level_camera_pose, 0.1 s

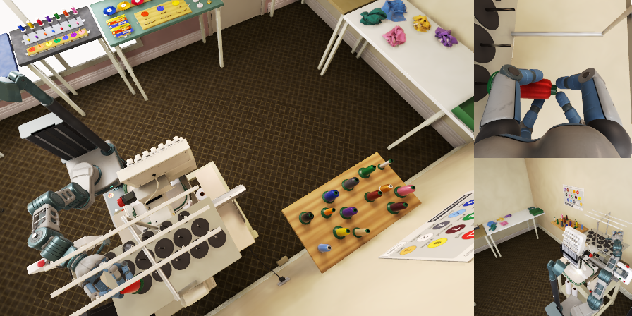R -381 877 -112, 88 8 -46, -27 -71 -65, 39, tips 0 -38 157, 20 0 151, 0 20 151, -37 0 157. Base. Camera 1338, 1 93 38, 100 -1 0
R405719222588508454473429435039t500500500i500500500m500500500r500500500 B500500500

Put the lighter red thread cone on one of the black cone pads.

R405724222588510454474429434024t500510497i499497499r519494493
